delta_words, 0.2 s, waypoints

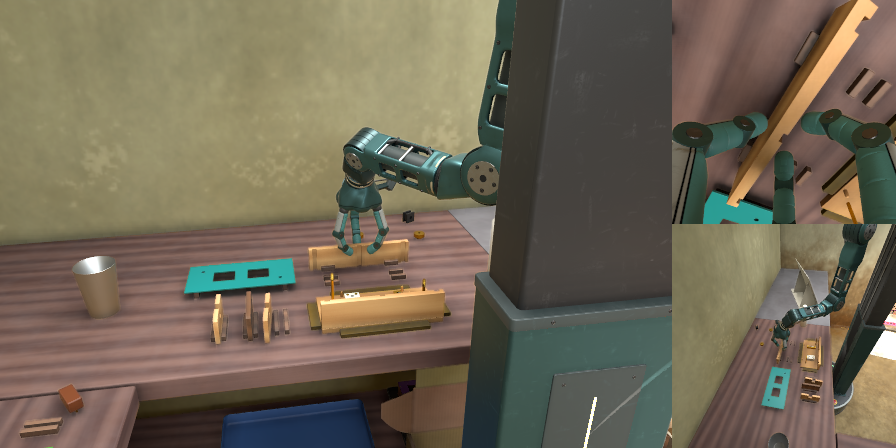R 37 483 1014, 0 100 0, 14 0 -99, 36, tips 0 -26 152, 23 13 152, -23 13 152. Base. Camera 534, -1 39 92, 100 3 0

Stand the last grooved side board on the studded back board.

R down 6 tipaway 0 close 7t500504500i497498500m503498500 B500500500
